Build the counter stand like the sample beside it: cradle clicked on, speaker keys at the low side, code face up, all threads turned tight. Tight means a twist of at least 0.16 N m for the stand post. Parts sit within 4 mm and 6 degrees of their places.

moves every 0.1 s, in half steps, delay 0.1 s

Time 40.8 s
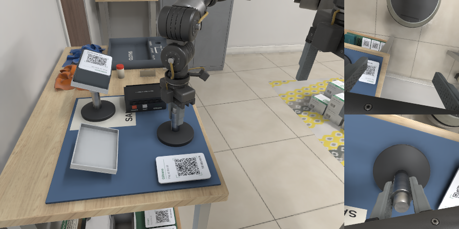C536 R506620404500600500550500413027e535527451 L567558343500600500518500402110e567471282

R502506499500596500500
R502506499500574500500
R500506500500542500500
hold
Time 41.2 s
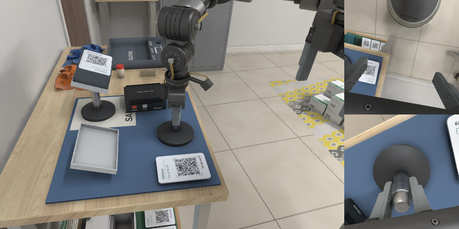C536 R506620404500600500492500400027e535529451 L567558343500600500518500402110e567471282

R500506500500504500500
hold
hold
R500506500500500500511
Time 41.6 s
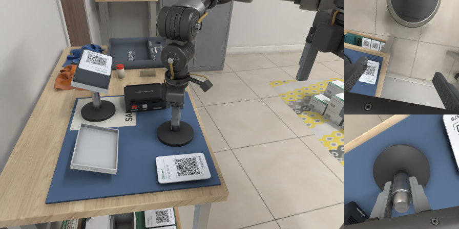C536 R506620404500600500489500401027e535530452 L568558343500600500518500402110e567471282

hold
hold
hold
R502498499500486500500
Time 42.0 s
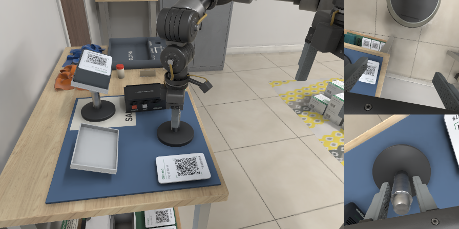C536 R506621404500600500489500401038e535530451 L567558343500600500518500402110e567471282

R502498499500462500500
R500498500500432500500
R500500500500410500500e498486497
R500500500500394500500
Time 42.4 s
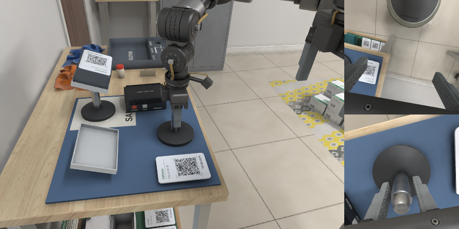C536 R506621404500600500522500402038e535530451 L567558343500600500518500402110e567471282

R500498500500390500500
R502498499500388500500
R500498500500388500500e497482490
R500500500500390500500
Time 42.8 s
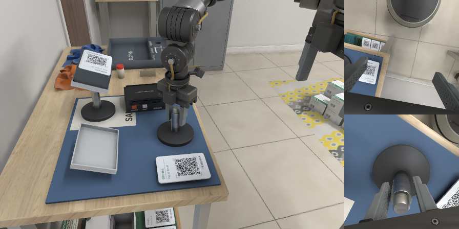C536 R506621404500600500584500446038e535527451 L567558343500600500518500402110e567471282

R500500500500390500500
R502500499500388500500
R502498499500388500500e497482490
R500498500500388500500
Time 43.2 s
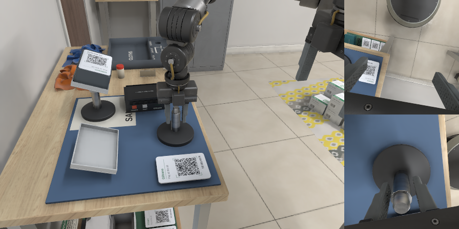C536 R506621404500600500598500522038e535524450 L567558343500600500518500402110e567471282

R499498498500390500500
R500500500500388500500
R500500500500390500500e498482492
R500498500500390500500
